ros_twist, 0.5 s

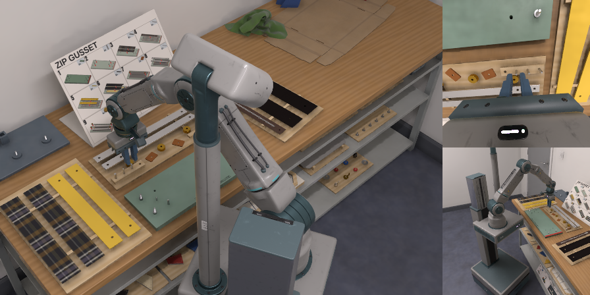R 237 524 67, 1 1 -100, -87 49 0, 15. Base. Camera -816 -141 1379, 65 23 -72, 34 -94 0

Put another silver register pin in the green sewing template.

twist: {linear: {x: 0.000, y: 0.002, z: -0.038}, angular: {x: 0.00, y: 0.00, z: 0.00}}
gripper: {position: 0.015}
cmd_vel: {linear: {x: 0.000, y: 0.000}, angular: {z: 0.000}}
